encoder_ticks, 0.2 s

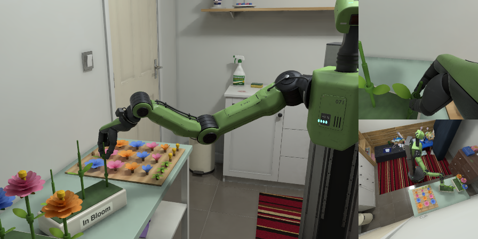R joints 49 39 70 -91 69, 619 -560 194, 35 2 -94, 7 -100 1, 4, tips 16 32 124, 16 58 125, 7 44 67, -10 42 59. Torso joints 595. Base. Camera 1172 344 643, -68 -67 -30, -70 72 -1
2603,2490,2848,1016,2835,4,16,32,124,16,58,125,7,44,67,-10,42,59,595,0,0,2048

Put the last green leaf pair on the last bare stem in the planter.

2574,2486,2842,1045,2858,0,15,38,122,16,54,124,7,44,66,-10,42,59,595,0,0,2048
